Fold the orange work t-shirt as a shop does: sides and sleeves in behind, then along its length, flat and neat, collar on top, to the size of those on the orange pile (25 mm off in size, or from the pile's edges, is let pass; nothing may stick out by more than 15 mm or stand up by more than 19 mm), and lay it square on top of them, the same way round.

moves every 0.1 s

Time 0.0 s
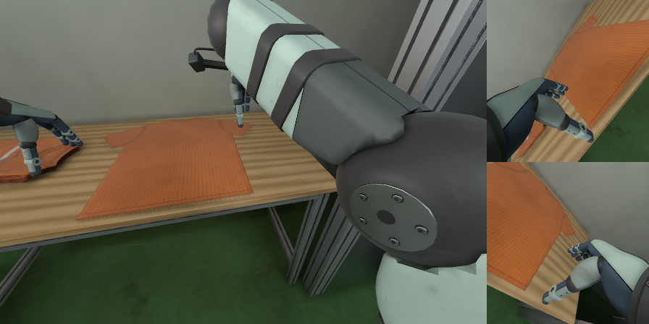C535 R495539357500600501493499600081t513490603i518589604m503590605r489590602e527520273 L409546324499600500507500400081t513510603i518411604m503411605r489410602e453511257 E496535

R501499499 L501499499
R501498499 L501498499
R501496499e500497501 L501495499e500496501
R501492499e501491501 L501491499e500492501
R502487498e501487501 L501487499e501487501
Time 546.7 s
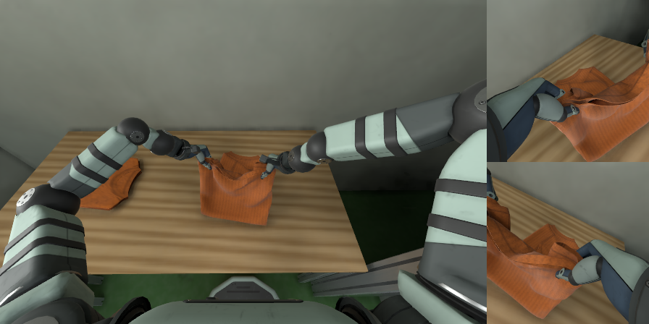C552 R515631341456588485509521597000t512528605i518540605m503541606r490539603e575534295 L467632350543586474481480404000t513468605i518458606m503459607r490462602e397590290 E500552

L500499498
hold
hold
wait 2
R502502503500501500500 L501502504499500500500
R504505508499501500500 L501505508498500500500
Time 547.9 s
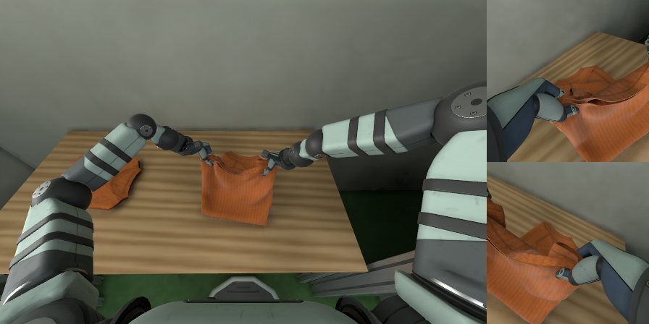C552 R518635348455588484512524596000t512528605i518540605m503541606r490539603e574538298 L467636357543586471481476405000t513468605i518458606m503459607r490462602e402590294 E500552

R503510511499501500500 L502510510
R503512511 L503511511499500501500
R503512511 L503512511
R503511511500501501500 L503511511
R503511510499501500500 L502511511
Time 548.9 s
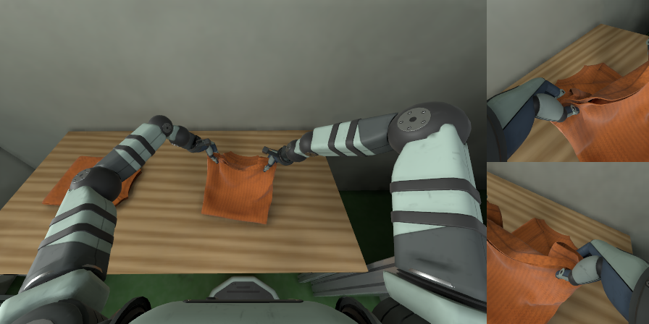C552 R520648360454587482514527595000t512528605i518540605m503541606r490539603e570551305 L469648369542585468481474405000t513468605i518458606m503459607r490462602e416591302 E500552

R503510509 L502510510499499500500
R502506505500501500500 L502506505
L501501500500500501500
hold
hold
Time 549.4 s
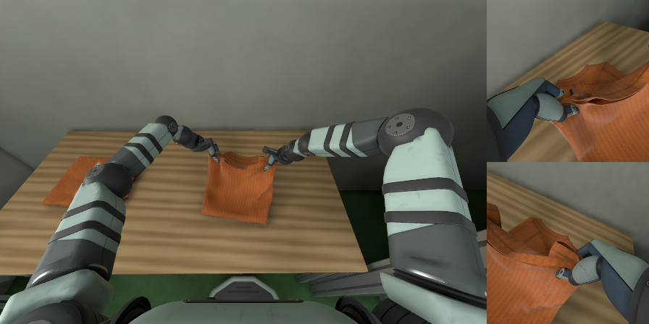C552 R521651364454587482516527595000t512528605i518540605m503541606r490539603e569554306 L470652373542585467482473406000t513468605i518458606m503459607r490462602e421590304 E500552

hold
hold
hold
L501500497
hold
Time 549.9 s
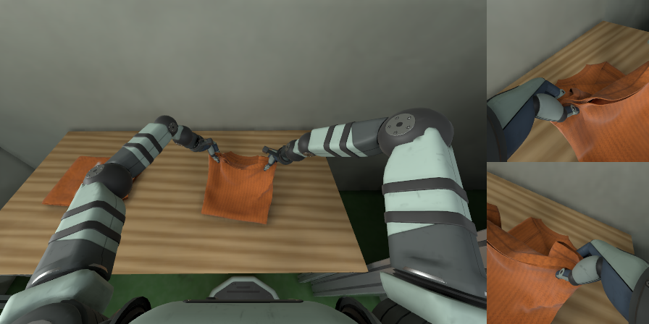C552 R521651364454587483516527595000t512528605i518540605m503541606r490539603e569554306 L470652373542585467482473406000t513468605i518458606m503459607r490462602e421590304 E500552

hold
R500499499
hold
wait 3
R500499498 L500498497
R500499496 L500499496 B502500500
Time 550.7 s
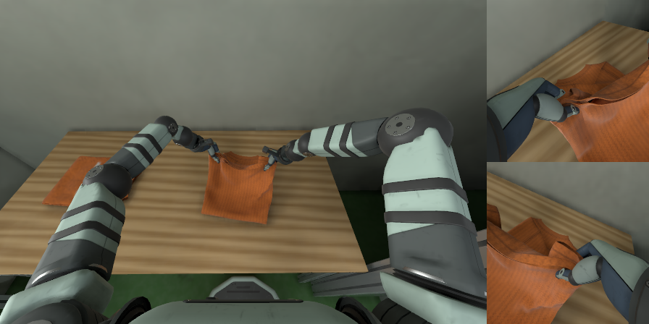C552 R521651364454587483516527595000t512528605i518540605m503541606r490539603e569554306 L470652373542585467482473406000t513468605i518458606m503459607r490462602e421591304 E500552

R500499495 L500499494 B503500500
R500499495 L500499493 B505500500
R501500493 L500499492e497506497 B507500500
R501499491 L500499490 B508500500
R500499490 L500500489 B509500500
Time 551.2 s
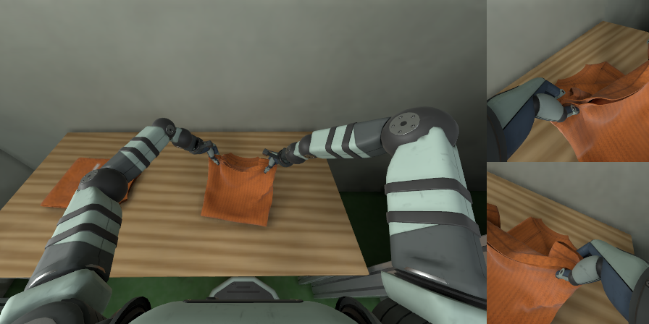C552 R521651361454587483516527595000t512528605i518540605m503541606r490539603e570553306 L470652369542585467482473406000t513468605i518458606m503459607r490462602e417593302 E500552

R500499487 L501499487 B511500500
R500499486 L500499486 B512500500
R500499486 L500500486 B512500501
R500499485 L500499485 B513500501
R500499484 L500499483500500499500 B515500500
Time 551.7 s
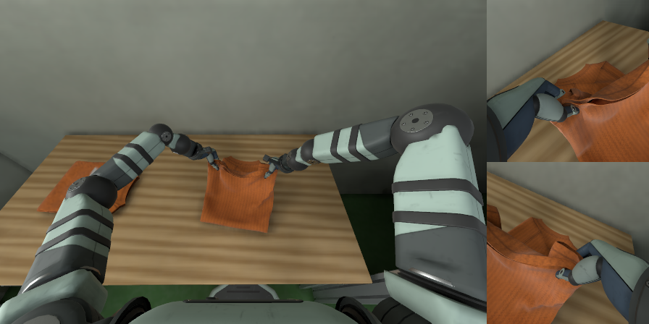C552 R521651354454587483516527595000t512528605i518540605m503541606r490539603e572550304 L470652363541585467482473406000t513468605i518458606m503459607r490462602e411595298 E500552

R501500483 L500499483 B516500500
R501500483 L501500483 B516500500
R500499483 L501499482 B516500500
R500499482 L500498481 B516500500
R501499481 L500499481 B516500500
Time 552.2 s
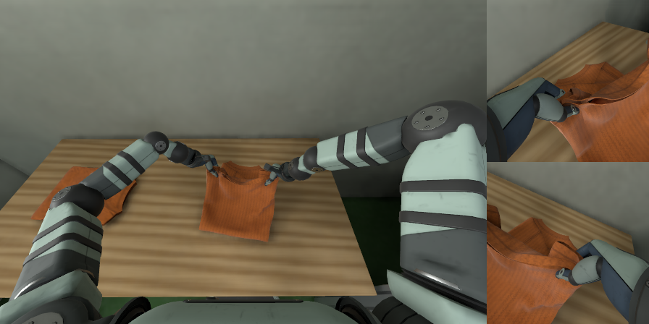C552 R521651345454587483516527595000t512528605i518540605m503541606r490539603e574548303 L470652354542585468482473405000t513468605i518458606m503459607r490462602e404597293 E500552

R500499481 L500499482e494506493 B517500500
R500499483 L500499483 B516500500
R500500484 L500500483 B516500501
R500500483 L501499483 B515500501
R500499484 L500499484 B515500500
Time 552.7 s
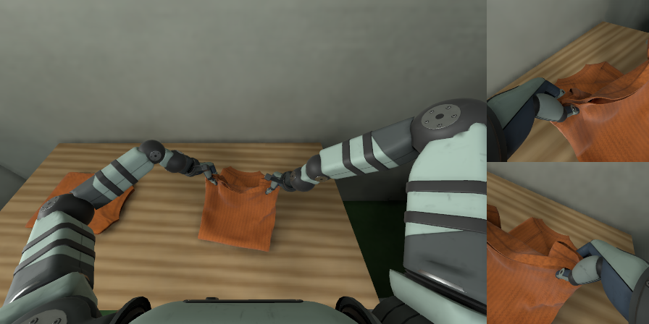C552 R521652336454587483516527595000t512528605i518540605m503541606r490539603e576546302 L470652345542585468482473405000t513468605i518458606m503459607r490462602e399599289 E500552

R501499485 L500499485 B514500500
R501499486 L500499486 B513500500
R500499487e504502499 L501500486 B511500500
R500499488 L501499487 B510500500
R500499489 L500499489 B509500500
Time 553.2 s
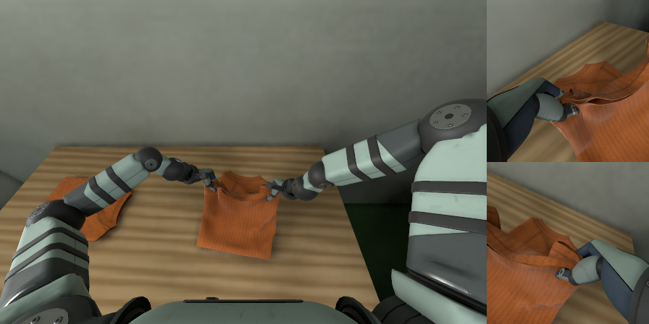C552 R521651329454587483516527595000t512528605i518540605m503541606r490539603e578546301 L470652338542585467482473406000t513468605i518458606m503459607r490462602e396599285 E500552

R501499490 L500499491 B509500500
R501500493 L500499493 B507500500
R500500495 L500499495 B505500500
R500499495 L500499495 B503500500
L501499496
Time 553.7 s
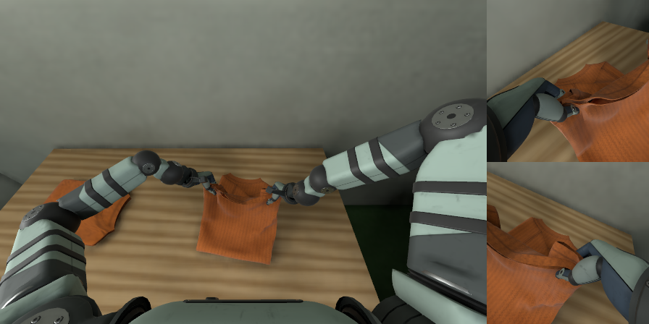C552 R521651326454587483516527595000t512528605i518540605m503541606r490539603e578546300 L470652335542585467482473406000t513468605i518458606m503459607r490462602e394599284 E500552

hold
hold
hold
hold
hold
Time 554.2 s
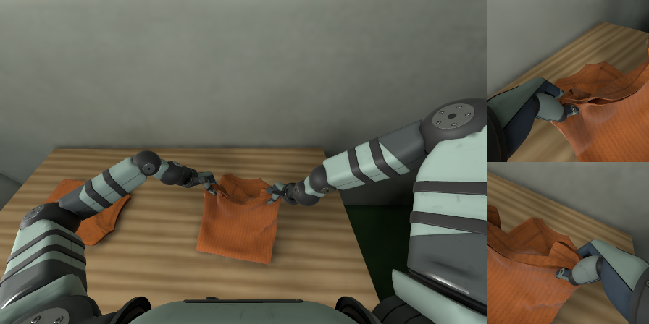C552 R521651326454587483516527595000t512528605i518540605m503541606r490539603e578546301 L470652335542585467482473406000t513468605i518458606m503459607r490462602e395599284 E500552

Ri496477486
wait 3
L500499499
R500498499e500501497 Le501503502
Re501502495 Le500506503
Re501502494 Le501507503
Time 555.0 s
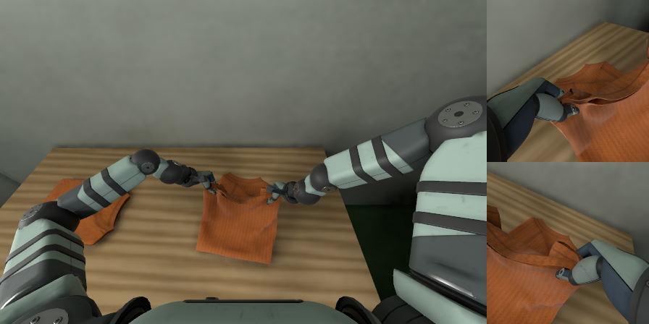C552 R521649326454587483516527595000t512528605i518540605m503541606r490539603e578544299 L470651335542585467482473406000t513468605i518458606m503459607r490462602e394599284 E500552

Re501502493 L500497499e501508504
Re502504492 Le501509504
R501499499e502504490 Le501510505
Re502504489 Le501510505
Re502505489 Le501511505
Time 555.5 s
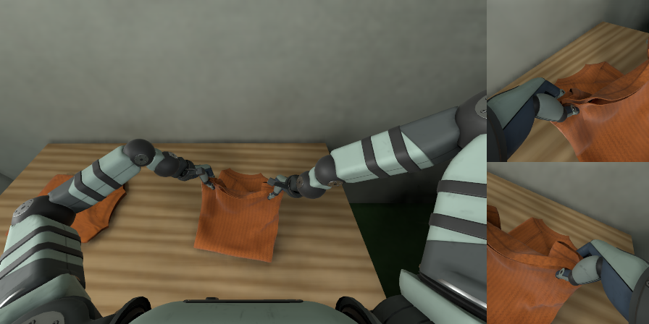C552 R521640326454587483516527595000t512528605i518540605m503541606r490539603e579537295 L470641335542585468482473405000t513468605i518458606m503459607r490462602e394595286 E500552

Re502506489 Le502510505
R500499500e502507489 L501500499e502510505
R500499500e502507489 Le502510505
Re501507488 Le502510505
Re501507490 L500499499e502509504
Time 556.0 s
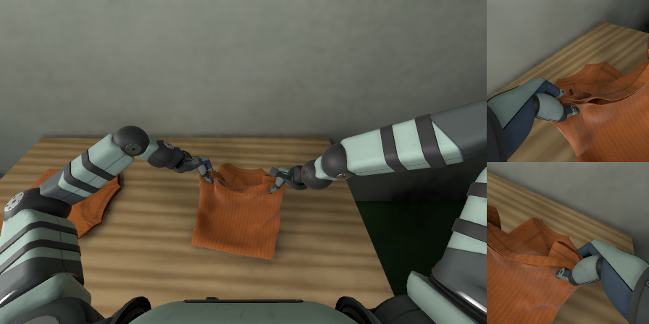C552 R521629326454587483516527595000t512528605i518540605m503541606r490539603e580528288 L471629335542585468482473405000t513468605i518458606m503459607r490462602e394588288 E500552

Re501506492 Le502507503
R500500499e501505495 L500500499e502505503
Re501505497 Le502504502
hold
hold
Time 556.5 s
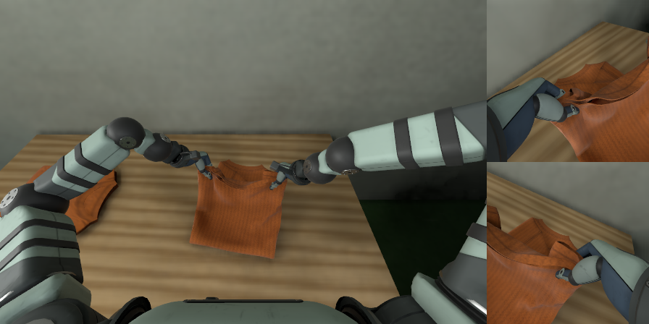C552 R521624326454587483516527595000t512528605i518540605m503541606r490539603e581525285 L470625335542585467482473406000t513468605i518458606m503459607r490462602e395586289 E500552

hold
hold
R502504503498500501500 L501504503498500501500e503496504
R503509507497500502500 L502508508497501501500e507493508
R504510510496500501500 L503509511496501501500e509495509
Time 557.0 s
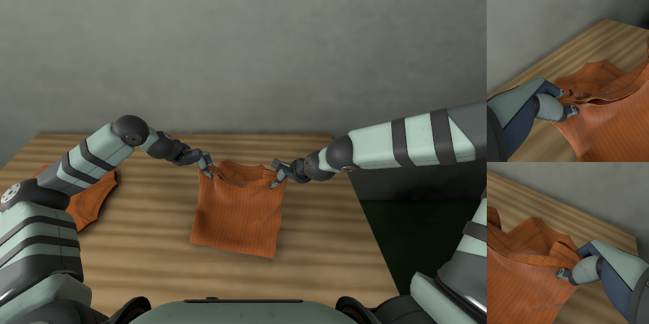C552 R522626328453586480515530594000t512528605i518540605m503541606r490539603e582528286 L471627337541584464481470407000t513468605i518458606m503459607r490462602e396584291 E500552

R504510510496500501500 L503509511496500501500e510497509
R503510509496500501500 L503509510496500501500e510496509
R503509509496500501500 L503509509496500501500e510497508
R503509509496500501500 L502509509497500501500e510497508
R503509510496500501500 L502509509497500501500e512497510
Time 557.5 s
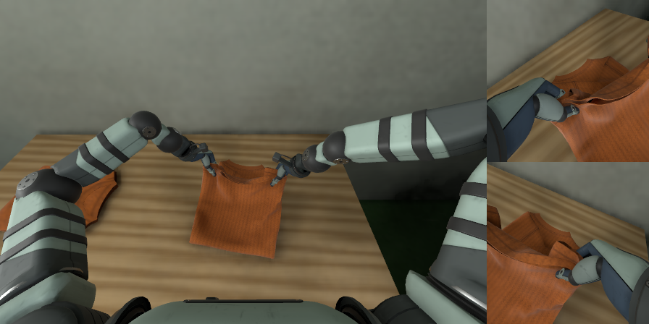C552 R523631333452584474515537592000t512528605i518540605m503541606r490539603e582533291 L472632342540582459481463409000t513468605i518458606m503459607r490462602e401582295 E500552

R503509510496501500500 L502509510496499501500e513497510
R503509509496500500500 L503509510496500501500e514496510
R502510508496500501500 L502510508496500501500e513496509
R502510508496500501500 L502510508496500501500e514496509
R502510508495500501500 L502510508495500501500e517497511
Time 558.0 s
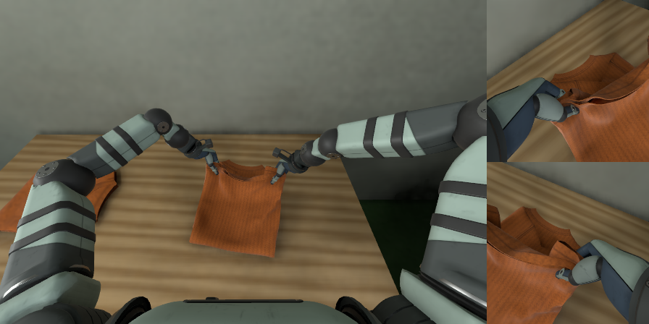C552 R524637339451580466514546588000t512528605i518540605m503541606r490539603e580538295 L473638348539578451482455413000t513468605i518458606m503459607r490462602e407580300 E500552

R502511508495500501500 L502510508495500501500e518497511
R502511508496500501500 L501511508495500501500
R502511507496500501500 L502511507495500501500
R502511507495500501500 L502511507495500501500
R502510507495500501500 L502511507495500501500
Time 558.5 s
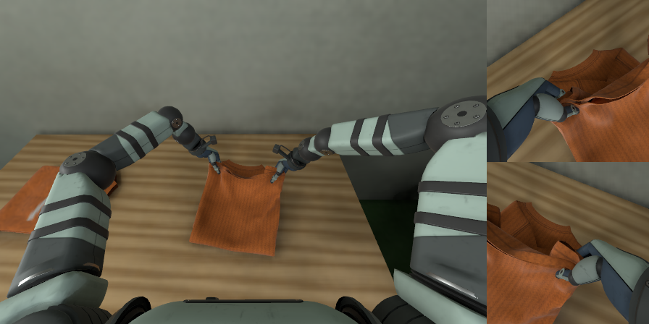C552 R525643344450576459513554583000t512528605i518540605m503541606r490539603e578544300 L474644353537574444483446418000t513468605i518458606m503459607r490462602e417580304 E500552

R502510508495501501500 L502511507495500501500
R502510507495501501500 L501509507496500501500e526497508
R501506504 L501505504e517497506
Le507499502
hold
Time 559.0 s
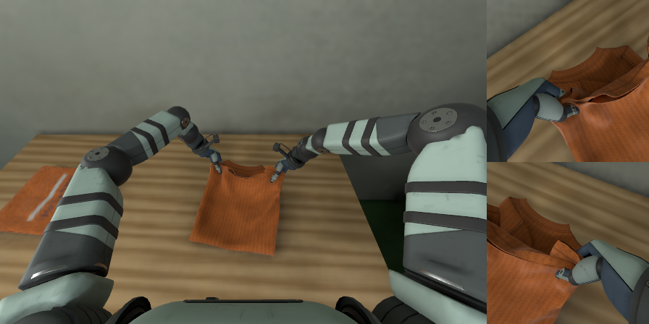C552 R525646346448573455513559580000t512528605i518540605m503541606r490539603e576549302 L474647355537571440484442420000t513468605i518458606m503459607r490462602e425579307 E500552

hold
hold
hold
R500500500
hold
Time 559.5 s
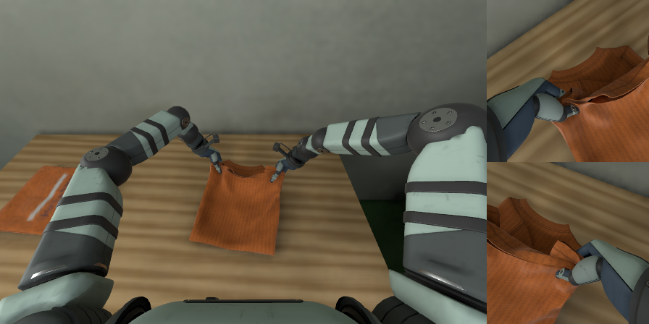C552 R525646346448573455513558580000t512528605i518540605m503541606r490539603e576549302 L474647355537571440484442420000t513468605i518458606m503459607r490462602e425579307 E500552

hold
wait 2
R500502501499500500500 L500502500499500501500
R500505503498500500500 L501505502498500501500
R501507504497499501500 L502507503497500500500
R501506504 L501507503497500500500
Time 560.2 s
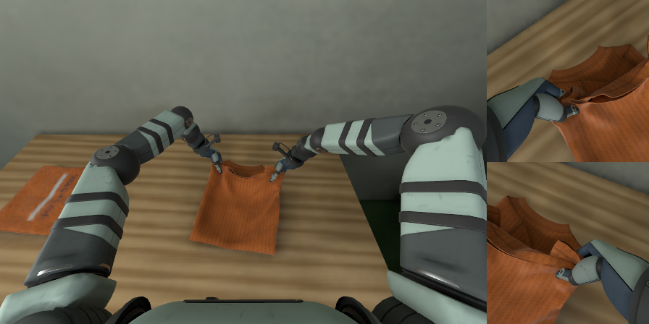C552 R526648348448572453513561579000t512528605i518540605m503541606r490539603e575551304 L475649357536570438484440422000t513468605i518458606m503459607r490462602e430580309 E500552

R500506503498500500500 L501506502498500501500
R500506503498501500500 L501505502498500501500
R500506502498500500500 L501506501e523503502
R500505502498500501500 L501505500498500500500e520502501
R499505501498500501500 L500505499497499501500
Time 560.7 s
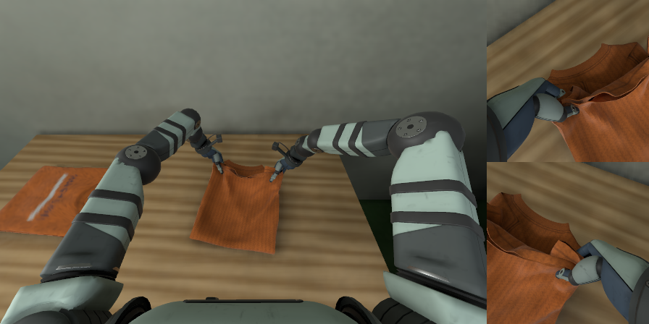C552 R526651350448570451512563576000t512529605i518540605m503541606r490539603e573555306 L475652359536568436484437424000t513468605i518458606m503459607r490462602e441581310 E500552

R499505501498500500500 L501505499498500501500
R499505501498500500500 L501506499498500500500
R499505501498500500500 L501504499498500500500
L500502497
R500500499499500500500
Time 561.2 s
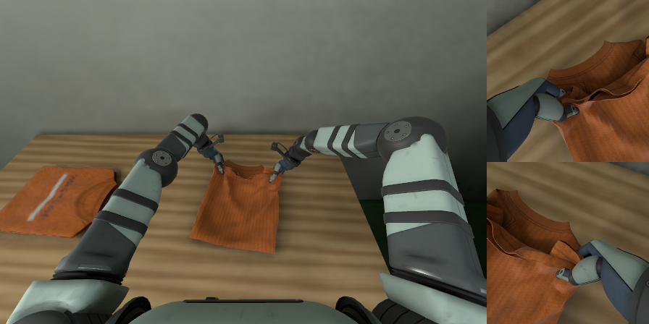C552 R525655351448567448512566574000t512529605i518540605m503541606r490539603e572558307 L476655360535565433485433427000t513468605i518458606m503459607r490462602e449583310 E500552

hold
hold
L500499497
hold
hold
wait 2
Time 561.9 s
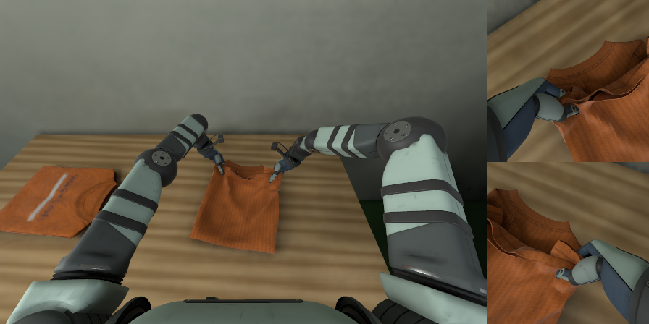C552 R525655351448567448512567573000t512529605i518540605m503541606r490539603e572559307 L476655360535565433485433427000t513468605i518458606m503459607r490462602e449583310 E500552

R499497499501500500500t506539478i497481489m501489493r500502500 L500498497501500500500t505464479i497521489m501512492r499497501
R499496499502500500500t503520491i499498498m500503498r499510501 L500496497502500500500t502483492i499503498m500497497r499492501
R500496499503500500500t501495499i500519502m500521502r499520500 L499495497502500500500t500509499i500485500m500481499r499478501e498499500
R500496499503500499500t501484500i500523501m500522500r499525500 L499496498503500499500t500520500i499479499m500476500r500479500e498501500
R501497502504500499500t501478501i499522499m500518499r501515499 L500497500504500499500t500524501i499480498m500481499e494500500
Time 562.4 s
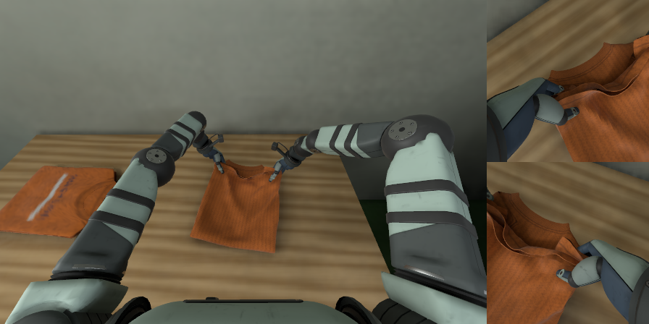C552 R525653351448569450512564576010t513530604i518551606m503553607r489553603e572557306 L476654360535567435485435425008t513469603i518449606m503448606r488447603e447583310 E500552

R500498503504500499500t500486500i500511498r501509499 L500498501505500499500t500515500i500488499r501491499e490500500
R500498504505500499500t500495499i500503499m500503499 L501497502505500499500t500505500i500496500m500498499e487498500
R500497505505500499500 L500497502505500499500t500499500i500500501
R501497505505500499500t500501500 L500497503505500499500t500499500r500498500
R501498505505500499500 L501498503505500499500r500499500
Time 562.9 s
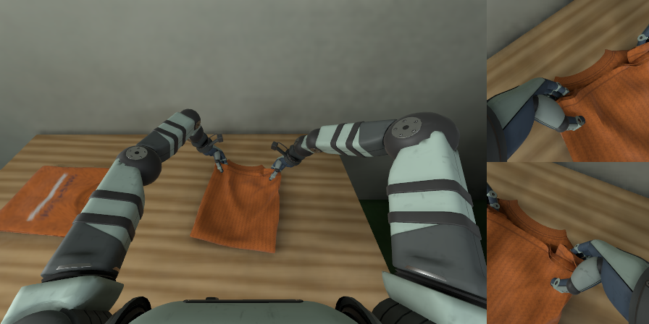C552 R526652354449574456513558581041t513513604i518566605m503566605r489566602e573555306 L476653363537572441484443420040t513487604i518434605m503435605r490435602e440581310 E500552

R501498504505500499500 L502498503505500499500
R501498504506500499500 L501498503506499499500
R501498504506500499500 L500498503506499499500
R501498504505500499500 L500497503505500498500
R501498505505500499500 L501497503505500499500
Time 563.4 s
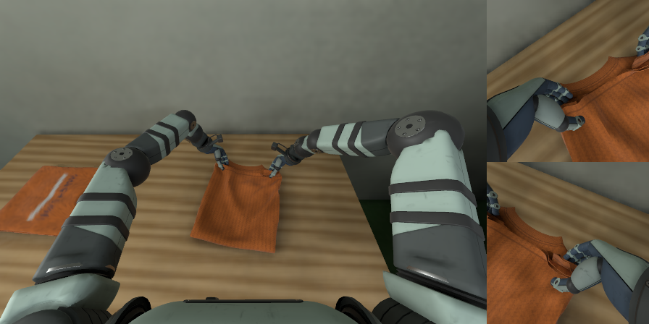C552 R526652357450579463514549586040t513514604i518565605m503566605r489566602e573554305 L477653366538577449483451414040t513487604i517434606m503435605r490434602e434582309 E500552

R502498505505500499500 L502498503505500499500
R501498504505500499500 L501498504505500499500
R501497504505500499500 L500497503505500499500
R501491503506500499500 L500491502506500499500
R502485502506500499500 L499484501506500498500
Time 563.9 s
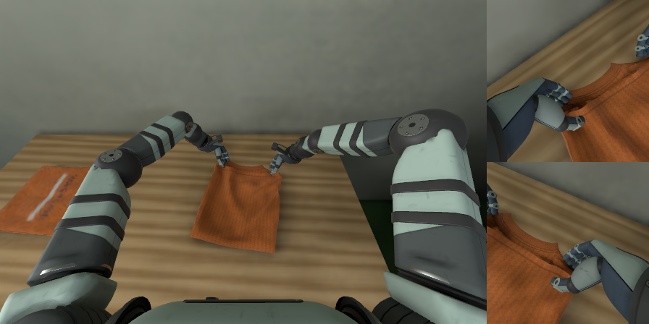C552 R527650360452583472515539591040t513514604i518565605m503566605r489566602e573553304 L477651369539581457482461410040t513487604i517434606m503435605r490434602e428582308 E500552

R502481501506500499500 L498480501507500498500
R503481501506500499500 L498481500506500499500
R503481501506500499500 L498482501506500499500
R502483501506500499500 L499483502506500499500
R501490500 L499489500
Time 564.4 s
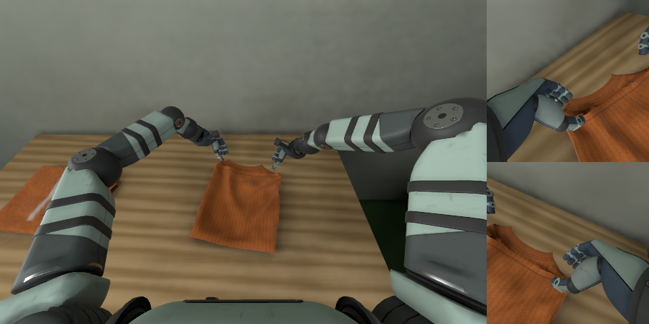C552 R528641362453587482515528595040t513514604i518565605m503566605r489566602e576545301 L476641371541585467481472406040t513487604i517434606m503435605r490434602e420578306 E500552

R500496499
hold
hold
R500500498500501497500t500498500i500502500m500502500r500502500 L500499498502499503500t500502501i500498500m500498501r500498500
R499500497500501494500t500494500i500506500m500505500r500505500 L500499498503498506500t500505501i500495500m500494501r500495500
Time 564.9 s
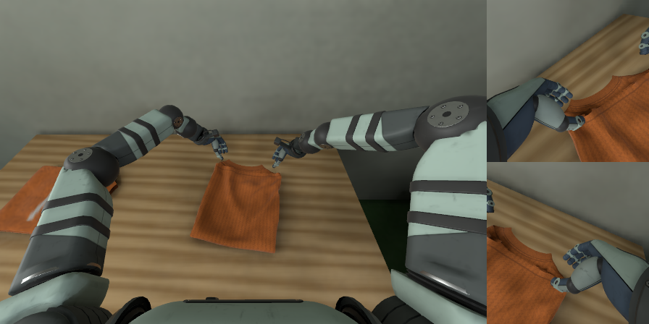C552 R529640362455587482516528595040t513513604i518566605m503566605r489566602e575544301 L476641371540586468482473405041t513487604i517434606m503434605r490434602e419578305 E500552

R498501497499502491500t500491500i500509500m500508500r500509500 L500500498503498509500t500508500i500492500m500491500r500491500
R498502497499502489500m500507500 L500502499504497512500t500510500i500490500m500490500r500490500
R498504498499502488500 L501503499505497514500t500511500i500489500m500490500r500489500e513496505
R498505497499502487500 L501504498505497514500t500512500i500489500m500489500r500490500
R497506497498502486500 L502505498505496515500i500492499r500492500
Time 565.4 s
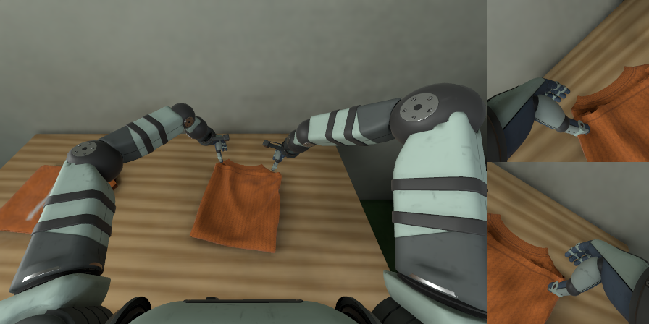C552 R528641361473595482525525594058t513505604i518575605m503575605r489575602e563541302 L476642372521595476493477403071t513503605i518418606m503419606r489419602e423574307 E500552

R497507498498503486500 L501505499505496515500m500495499
R498509498499503487500 L501506498505497514500i500499500
R498509498499502489500 L501507498504497512500t500501500
R499511498499501493500 L502509498503498507500
R501513498 L501512498
